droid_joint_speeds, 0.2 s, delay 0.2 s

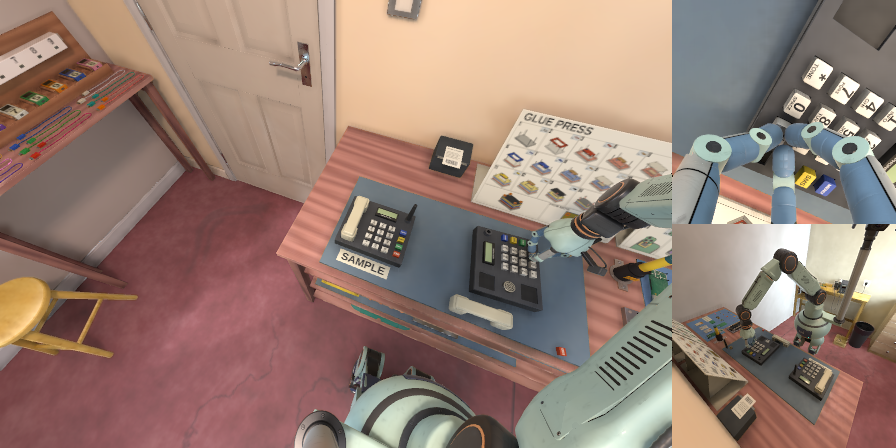R joints 20 38 94 4 41 -117, 486 -189 869, -1 0 -100, -7 100 0, 6, tips 0 -10 147, 8 5 147, -11 6 147. Torso joints 276. Base. Camera 33 235 1508, 44 18 -88, 38 -92 0

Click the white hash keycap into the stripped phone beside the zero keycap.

[-0.01, 0.13, -0.06, 0.00, -0.06, 0.00, 1.00, 0.000, 0.000, 0.000, 0.000, 0.000, 0.000, 0.000, 0.000, 0.000, -0.001, 0.000, 0.000, 0.00]
